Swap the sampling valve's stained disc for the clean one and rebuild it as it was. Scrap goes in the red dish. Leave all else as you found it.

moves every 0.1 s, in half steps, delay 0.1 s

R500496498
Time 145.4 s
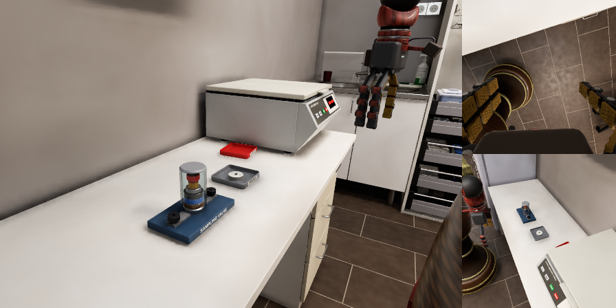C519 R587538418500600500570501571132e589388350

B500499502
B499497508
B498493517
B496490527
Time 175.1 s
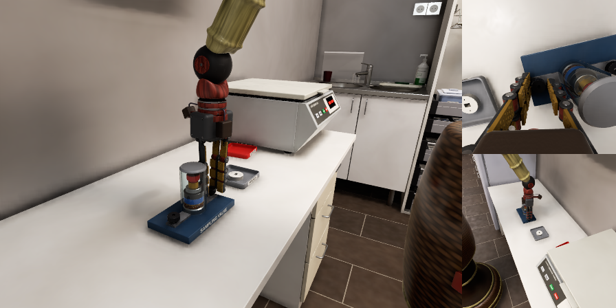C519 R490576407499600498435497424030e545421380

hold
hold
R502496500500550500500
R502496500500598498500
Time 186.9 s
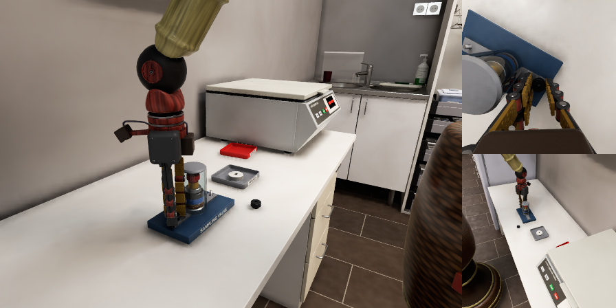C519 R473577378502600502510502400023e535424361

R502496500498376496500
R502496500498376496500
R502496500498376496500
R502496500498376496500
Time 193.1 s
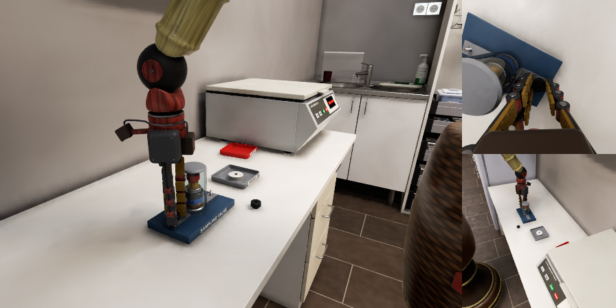C519 R473576378502600502498502400023e535424361

R502496500500402498500
R502496498500378496500
R502496498498376496500
R502496498498376496500
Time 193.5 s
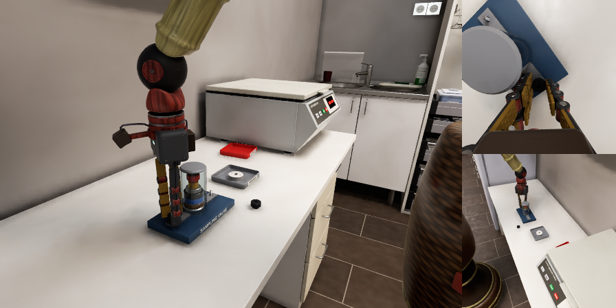C519 R473576378502600503551502414023e535424361

R502496498496378496500
R502496498498376496500
R502496498498376496500
R502496498498376496500
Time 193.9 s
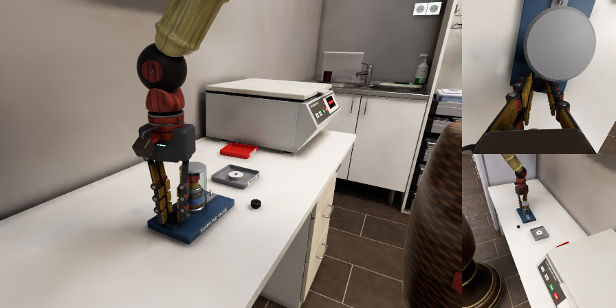C519 R473576378501600503599499486023e535424361

R502496498498376496500
R502496498498376496500
R504496498498376496500
R504496498500376494500
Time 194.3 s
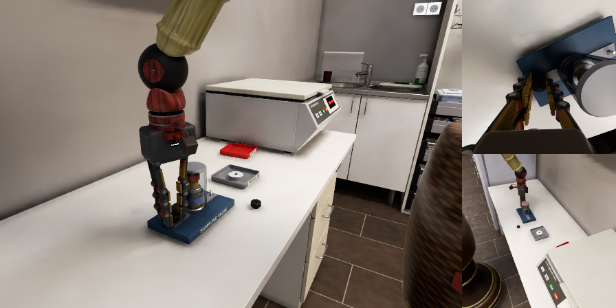C519 R472576378501600502572498569023e535423361

R504496498500376496500
R504494498500376496500
R504494498498378496500
R504494498498376496500
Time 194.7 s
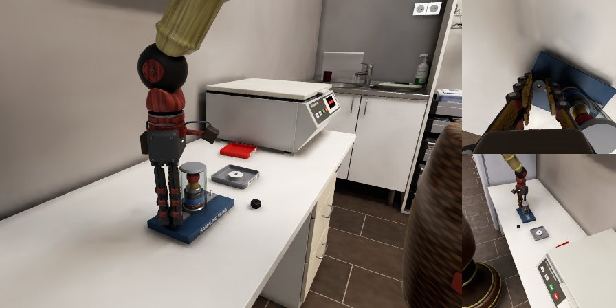C519 R472576378501600502492498600023e535423361

R504494498500376496500
R504494500500376496500
R504494500500376496500
R504494500498376496500
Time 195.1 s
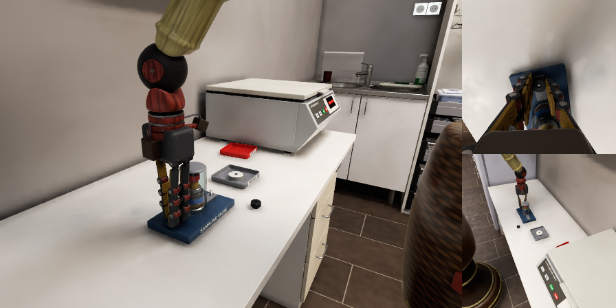C519 R472576378501600503417499556023e535423361

R502496500498376496500
R502496500500376496500
R502496500500376496510
R502496500500376496507
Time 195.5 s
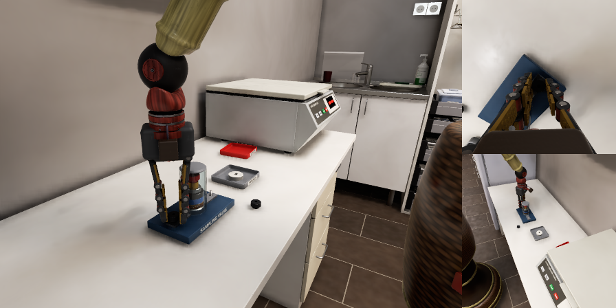C519 R472576378501600502404501471023e535423361

R502496500500384496500
R502496500500426498500
R504496498500472500500
R504496498500496500500
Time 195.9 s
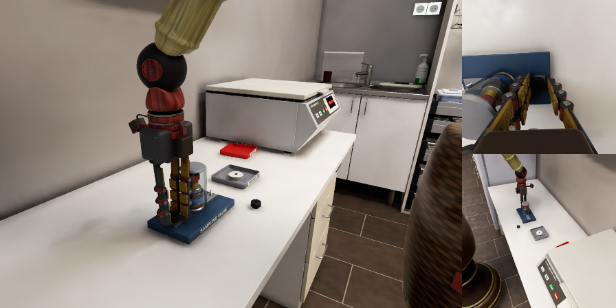C519 R472576378501600502451503413034e534423361

hold
hold
hold
R502496500500550502500
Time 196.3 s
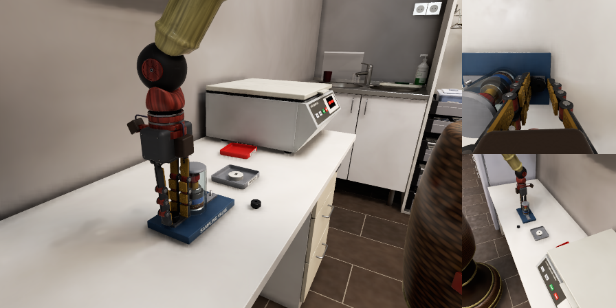C519 R473576378501600502453503412030e534423361

R502496500502598504500
R502496500502622504500
R502496498502624504500
R502496500500624504500
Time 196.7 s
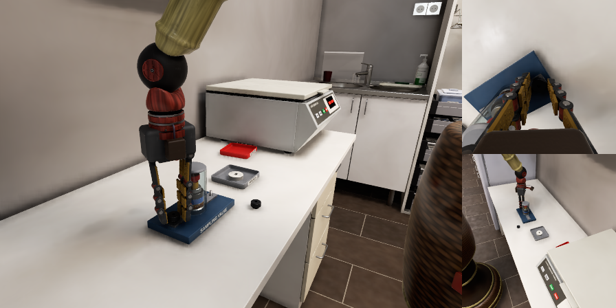C519 R472576378501600502408502461030e534423361

R502496500500624504500
R502496500502624502500
R502496498502624502500
R502496498502624504500
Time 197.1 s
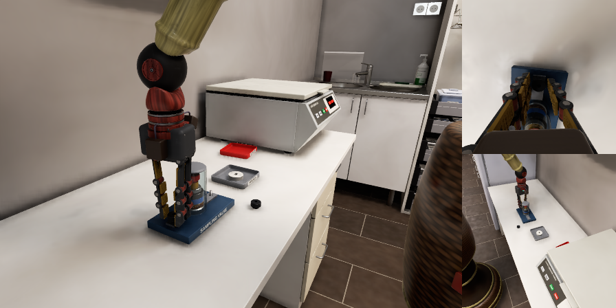C519 R472576378502600502412500547030e535423361

R502496500502624504500
R504496500502624504500
R504496500500624504500
R502496500500624504500
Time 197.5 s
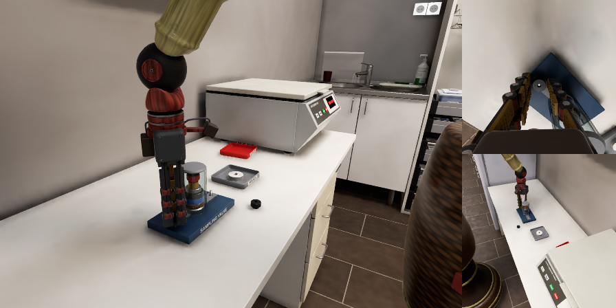C519 R473576378501600503482498598030e535423361

R502496500502622504500
R502496498502622504500
R502496498502624504500
R502496500500624504500
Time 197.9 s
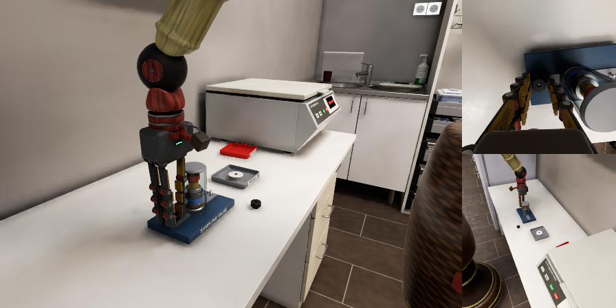C519 R472576378501600503565497576030e535423361

R504496500500624504500
R504496500502624504500
R502496498502624502500
R502498498500624504500
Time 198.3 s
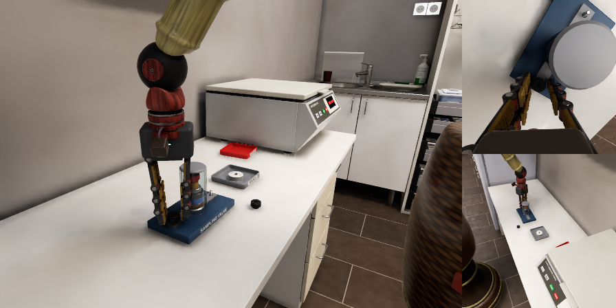C519 R473576378501600503600499497030e535423361

R502498500500624504500
R504496500502624504500
R502496500502624504488
R502496498502622504500
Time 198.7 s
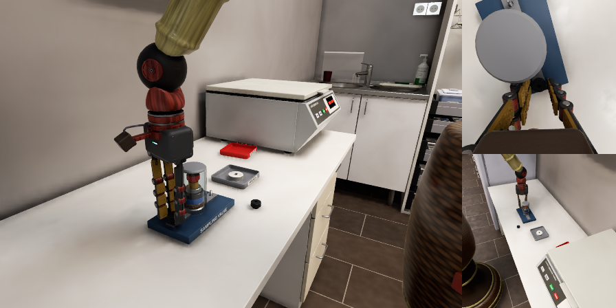C519 R473576378502600502560501420030e535424361

R502496498502614504500
R502494498500574502500
R502496500500530502500
hold
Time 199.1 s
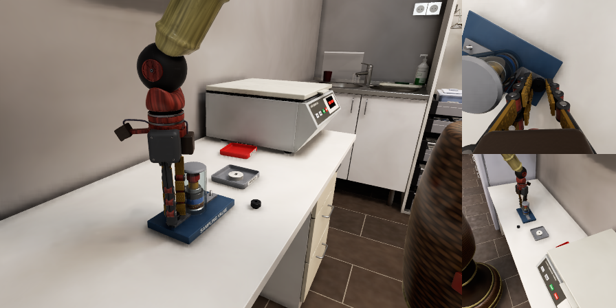C519 R473576378502600502498502400023e535424361

hold
R502496500500498500495
hold
hold
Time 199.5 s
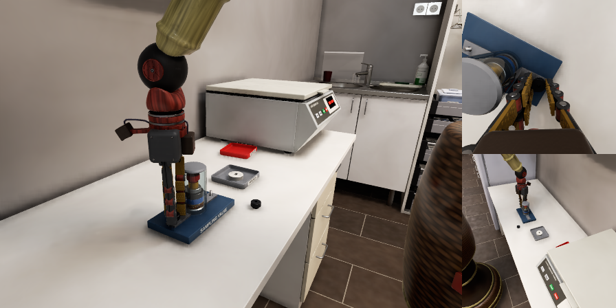C519 R473576378501600502498502400023e536424361

R502496500500450498500
R502496500500402496500
R502494500500378496500
R502494498498376498500
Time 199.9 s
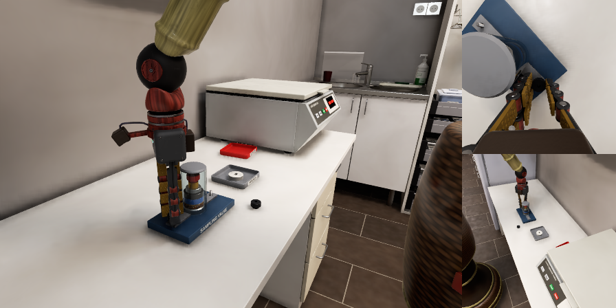C519 R473576378502600502542501409023e535424361

R502494498498376498500
R502496498498378496500
R502496498498376496500
R502496498498376496500
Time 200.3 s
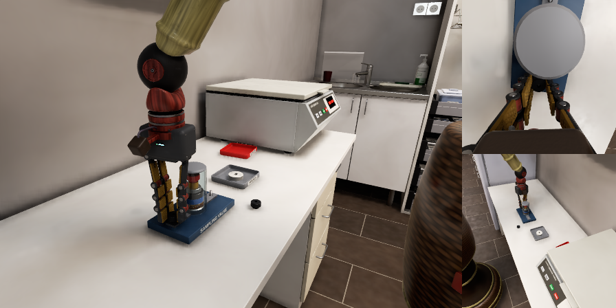C519 R473576378501600503597499475023e535424361

R502496498498376496500
R502496498498376496500
R502496498498376496500
R502496498500376496500
